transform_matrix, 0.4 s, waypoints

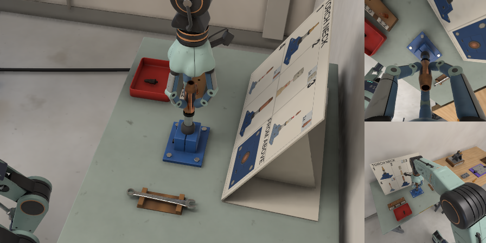R 540 -122 133, 1 0 -100, 15 -99 0, 17, tips 0 -17 145, 15 9 145, -14 8 145. Camera 526 -1018 907, 0 73 -68, 100 3 4
matrix: 0.988 0.154 0.009 0.540 0.154 -0.988 -0.003 -0.122 0.009 0.004 -1.000 0.133; gripper: 0.017; thumb: 0.000 -0.017 0.145; index: 0.015 0.009 0.145; middle: -0.014 0.008 0.145

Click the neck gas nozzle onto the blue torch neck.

matrix: 0.988 0.154 0.008 0.540 0.154 -0.988 -0.003 -0.122 0.007 0.004 -1.000 0.119; gripper: 0.015; thumb: 0.000 0.009 0.129; index: -0.015 -0.012 0.120; middle: 0.016 -0.009 0.122
